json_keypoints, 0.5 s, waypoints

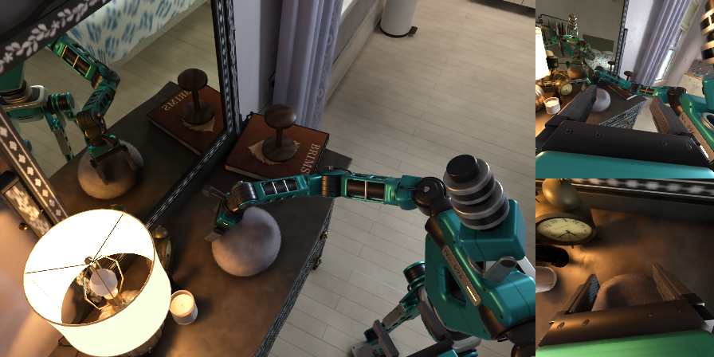R 628 -442 116, 45 -23 -87, -45 -89 0, 94. L 336 86 442, 7 -99 -7, -100 -7 2, 94. Camera 691 308 1326, -18 -57 -80, -96 30 1
{"right": {"points": [573.8, -414.7, 219.6, 653.4, -391.0, 115.9, 601.8, -492.5, 115.6]}, "left": {"points": [327.5, 204.9, 449.9, 279.4, 81.3, 442.8, 393.1, 89.8, 440.2]}}

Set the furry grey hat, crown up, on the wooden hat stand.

{"right": {"points": [539.6, -384.9, 208.7, 619.4, -361.2, 105.2, 567.7, -462.7, 104.8]}, "left": {"points": [327.3, 205.0, 450.0, 279.2, 81.3, 442.9, 392.9, 89.8, 440.3]}}
